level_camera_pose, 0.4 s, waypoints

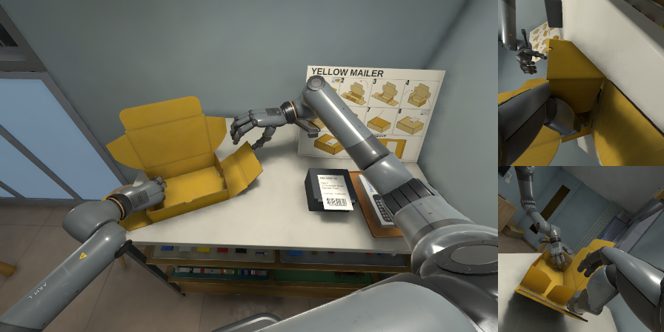R -9 458 478, -58 80 -13, -79 -59 -17, 55, tips 17 11 124, 27 83 124, 6 83 124, -16 83 121. L -296 567 379, -28 62 73, -93 2 -37, 0, tips 16 -40 122, 24 -55 125, 6 -53 124, -13 -53 120. Base. Head -17 50. Camera 592, 0 77 64, 100 0 0
R498615369442580487421441483055t500500500i500500500m500500500r500500500 L426642345472562573407502463000t500500500i500500500m500500500r500500500 B500500500 E500500

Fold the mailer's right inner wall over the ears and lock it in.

R512622373439579491422439489056 L426644344471559575407502463000t503475488i498520491m500508495r500501500
